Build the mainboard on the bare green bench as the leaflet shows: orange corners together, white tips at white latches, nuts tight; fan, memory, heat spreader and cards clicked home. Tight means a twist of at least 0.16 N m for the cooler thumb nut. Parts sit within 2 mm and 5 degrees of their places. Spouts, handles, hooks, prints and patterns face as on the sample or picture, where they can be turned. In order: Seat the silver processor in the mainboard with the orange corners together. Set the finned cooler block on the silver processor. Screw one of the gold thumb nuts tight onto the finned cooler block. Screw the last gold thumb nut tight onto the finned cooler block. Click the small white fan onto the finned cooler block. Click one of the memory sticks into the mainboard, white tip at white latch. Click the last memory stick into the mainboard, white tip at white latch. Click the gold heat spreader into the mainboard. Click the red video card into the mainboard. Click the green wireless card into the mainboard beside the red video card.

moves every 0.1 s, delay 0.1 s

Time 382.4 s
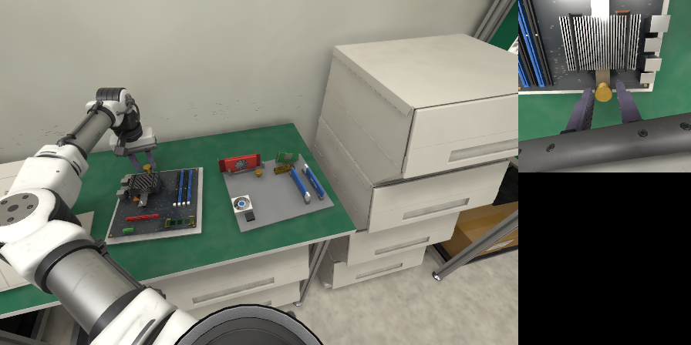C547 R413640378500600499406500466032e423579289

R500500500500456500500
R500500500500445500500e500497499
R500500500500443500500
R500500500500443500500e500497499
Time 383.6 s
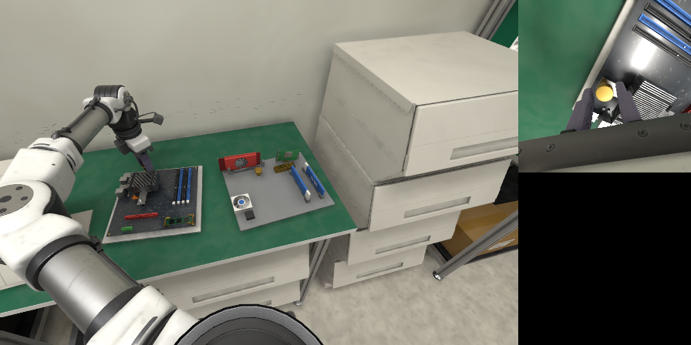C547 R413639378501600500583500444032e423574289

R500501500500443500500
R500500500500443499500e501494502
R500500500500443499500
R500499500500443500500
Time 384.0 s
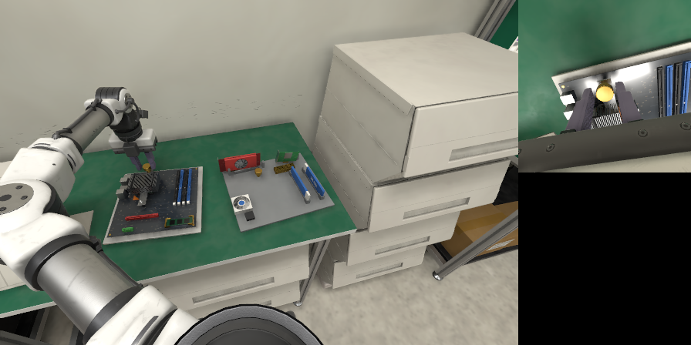C547 R413639379500600501597500523032e423573289

R501500500500443500500e501494502
R500500500500443499500
R500500500500443499500
R500501500500442500500e502494503
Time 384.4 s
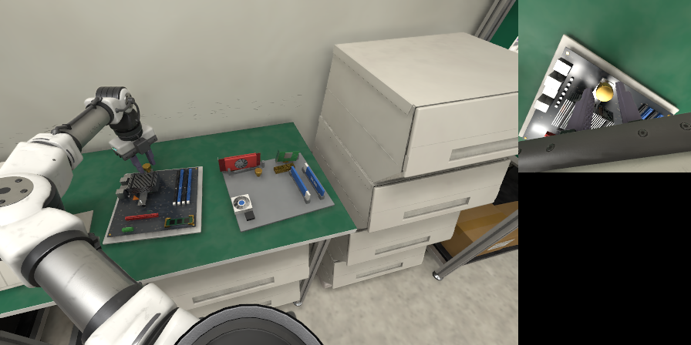C547 R413639379500600501549500587032e424571289

R500500500499442500500
R500499500500443500500
R499500499500443500500e501495500
R499500499500443500500
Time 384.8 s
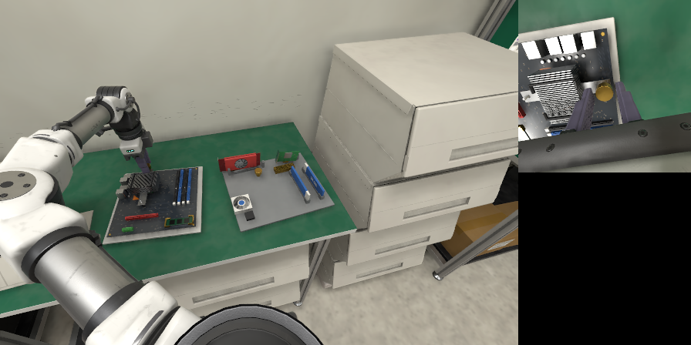C547 R413639379499600500468500595032e424569290

R500500500500447499500e502495502
R500501500500466500500
R500500500500486500500
hold
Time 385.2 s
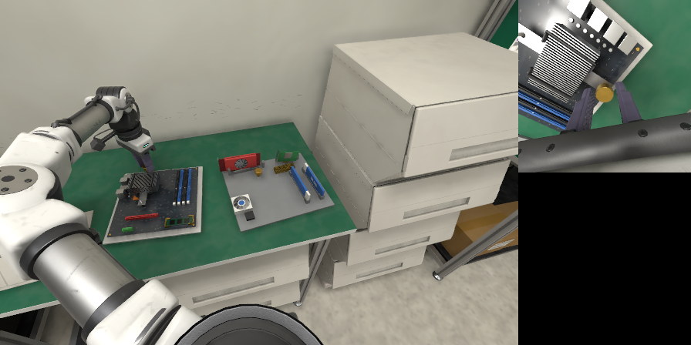C547 R413639378499600499413500550032e425567290

R500500500500500500468
R500500500500501500500
hold
hold
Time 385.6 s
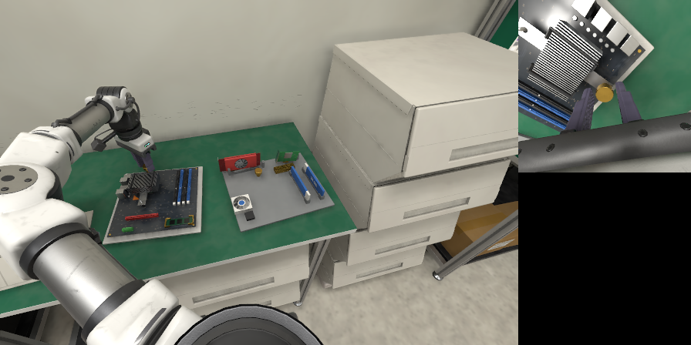C547 R413639378500600500413500550032e425567290

hold
hold
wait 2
R500500500500523500500
R500500500500546500500e499503499
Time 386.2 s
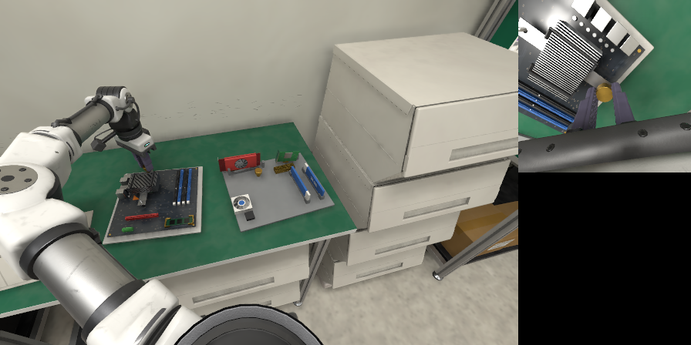C547 R413639378500600500413500550021e425567290

R500500500500556500500
R500500500501557500500
R500500500501557500500e498503499
R501500500501557500500
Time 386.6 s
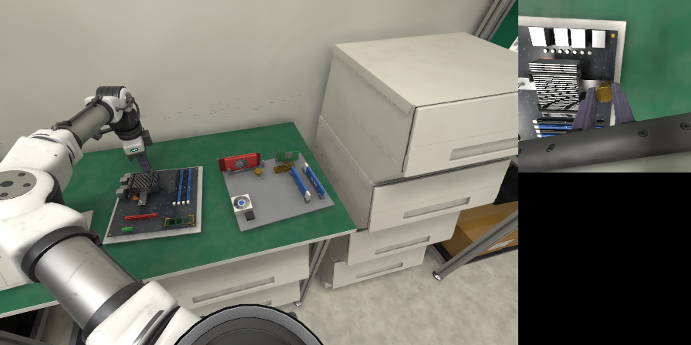C547 R413639379500600500469500595021e424570290

R501500500501558500500
R501500500501558500500e497506497
R500500499501557500500
R500500499501557500500e498502499
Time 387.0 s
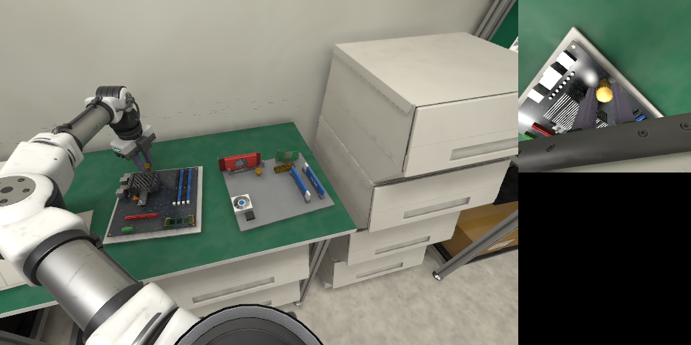C547 R413639379500600500558500581021e424572289

R500500499501557500500
R500500499500557500500
R500500499500557500500e499504499
R500500499500557500500
